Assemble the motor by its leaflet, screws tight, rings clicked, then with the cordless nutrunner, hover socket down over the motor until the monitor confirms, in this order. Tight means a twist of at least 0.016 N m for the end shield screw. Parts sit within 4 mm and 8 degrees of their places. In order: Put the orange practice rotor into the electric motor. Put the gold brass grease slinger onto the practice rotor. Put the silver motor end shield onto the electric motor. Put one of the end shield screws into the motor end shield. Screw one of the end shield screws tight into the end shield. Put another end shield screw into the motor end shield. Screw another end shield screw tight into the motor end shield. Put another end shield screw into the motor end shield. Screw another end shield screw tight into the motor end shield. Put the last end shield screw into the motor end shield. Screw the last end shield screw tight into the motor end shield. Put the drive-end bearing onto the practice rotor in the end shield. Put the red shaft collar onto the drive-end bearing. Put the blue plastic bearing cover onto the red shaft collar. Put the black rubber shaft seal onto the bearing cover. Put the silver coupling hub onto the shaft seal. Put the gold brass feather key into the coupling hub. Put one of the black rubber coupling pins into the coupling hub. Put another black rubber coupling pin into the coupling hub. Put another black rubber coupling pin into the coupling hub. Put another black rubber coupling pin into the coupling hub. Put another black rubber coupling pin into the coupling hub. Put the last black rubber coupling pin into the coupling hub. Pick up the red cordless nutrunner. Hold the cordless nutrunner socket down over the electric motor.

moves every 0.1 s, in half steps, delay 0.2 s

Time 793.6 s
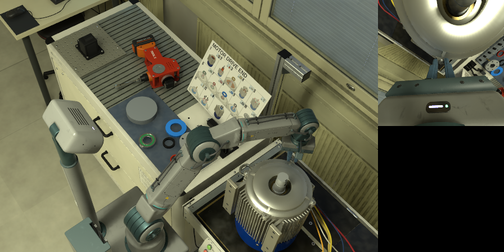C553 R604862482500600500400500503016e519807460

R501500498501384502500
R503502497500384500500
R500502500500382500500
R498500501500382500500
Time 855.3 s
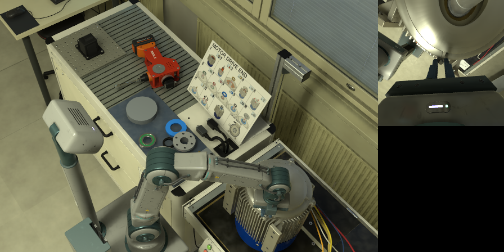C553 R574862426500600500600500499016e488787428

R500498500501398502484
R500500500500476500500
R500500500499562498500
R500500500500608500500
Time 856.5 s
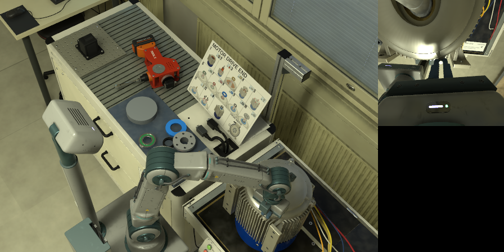C553 R574862426500600500567500426010e489787428

R502500499499618498500
R502500499499616498500
R502500499499616498500
R502500499499616498500
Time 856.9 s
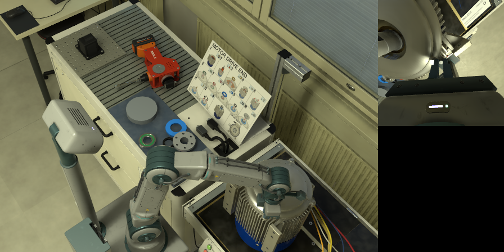C553 R574862426500600500489500401010e489787429

R502500499500618500500
R502500499499618498500
R502500499499618498500
R502500499499616498500
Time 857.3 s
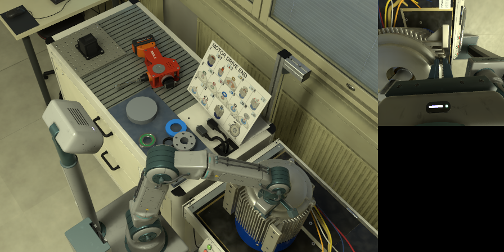C553 R574862426500600500419500441010e489787429

R502500499500616500500
R502500499499616498500
R502500499499616498500
R500500500499618498500
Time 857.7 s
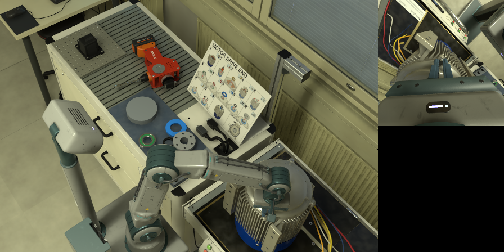C553 R574862426500600500402500521010e489787430

R500500500500610500500
R500500500500570500500
hold
R500500500498504499500
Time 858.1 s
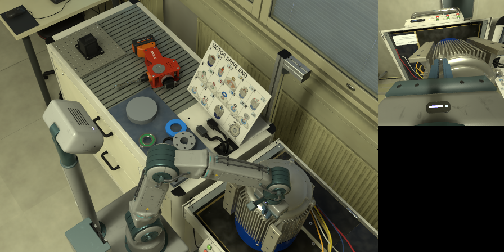C553 R574862426500600501446499584010e489787430

hold
R500500500500500500500
hold
hold
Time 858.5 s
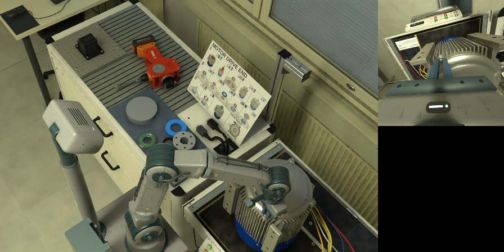C553 R574862426500600500450500586010e488787430

R500500500500454500510
R500500500500408500506
R500500500500386500500
R500500500500384500500
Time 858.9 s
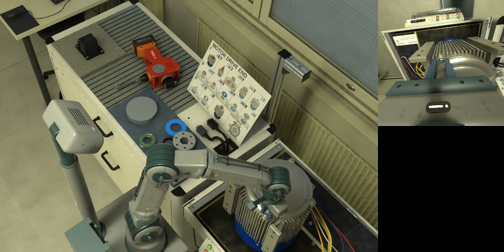C553 R575862426500600500433500574020e489787430

R499500498500382500500
R500500500499382502500
R500500500499384502500
R501500502501384502500
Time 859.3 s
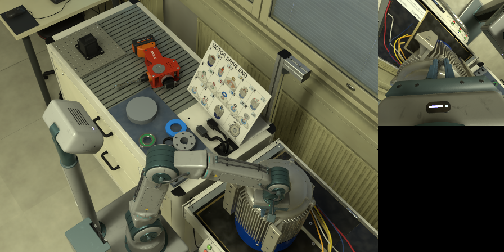C553 R574862426501600500400501500016e488787430

R500500500501384502500
R500500500500384500500
R500500500500382500500
R500500500501382502500
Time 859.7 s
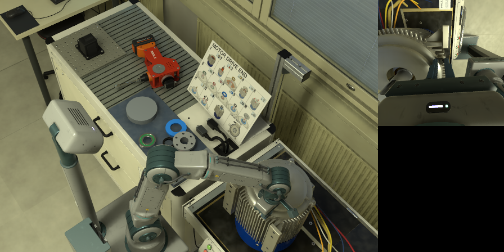C553 R574862426500600500433500426016e489787429

R500500500501384502500
R500500500500384500500
R498500501500384500500
R500500500500384500500
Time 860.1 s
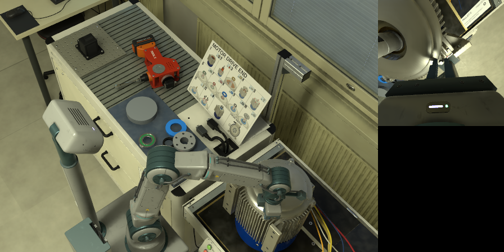C553 R575862426500600500510500401016e489787429

R502500499501384502500
R500500500501382502500
R500500500500382500500
R500500500500384500500
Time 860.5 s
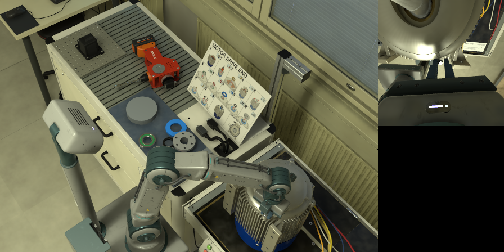C553 R575862426499600501581501441016e489787429

R500500500500384500500
R500500500500384500500
R500500500500384500500
R498500501500398500484
